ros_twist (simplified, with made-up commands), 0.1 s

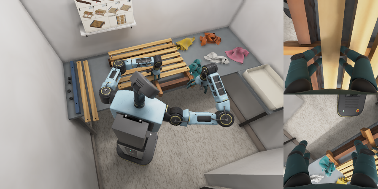R 363 -351 315, 0 0 -100, 0 100 0, 112, tips 19 -66 131, 19 66 131, -19 66 131, -19 -66 131. L 489 -13 128, 0 0 -100, 81 59 0, 41, tips 18 29 131, 19 -29 130, -19 -29 130, -19 29 130. Base. Camera -299 -115 1245, 45 13 -88, 30 -95 2

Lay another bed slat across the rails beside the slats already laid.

right_twist: {linear: {x: 0.000, y: 0.000, z: 0.000}, angular: {x: 0.00, y: 0.00, z: 0.00}}
right_gripper: {position: 0.112}
right_thumb: {thumb_x: 0.000, thumb_y: 0.000, thumb_z: 0.000}
right_index: {index_x: 0.000, index_y: 0.000, index_z: 0.000}
right_middle: {middle_x: 0.000, middle_y: 0.000, middle_z: 0.000}
right_ring: {ring_x: 0.000, ring_y: 0.000, ring_z: 0.000}
left_twist: {linear: {x: -0.045, y: 0.116, z: 0.123}, angular: {x: 0.00, y: 0.00, z: 0.36}}
left_gripper: {position: 0.043}
left_thumb: {thumb_x: 0.000, thumb_y: 0.019, thumb_z: 0.006}
left_index: {index_x: 0.000, index_y: -0.033, index_z: 0.001}
left_middle: {middle_x: 0.000, middle_y: -0.030, middle_z: 0.005}
left_ring: {ring_x: 0.000, ring_y: 0.035, ring_z: 0.005}
cmd_vel: {linear: {x: 0.000, y: 0.000}, angular: {z: 0.00}}
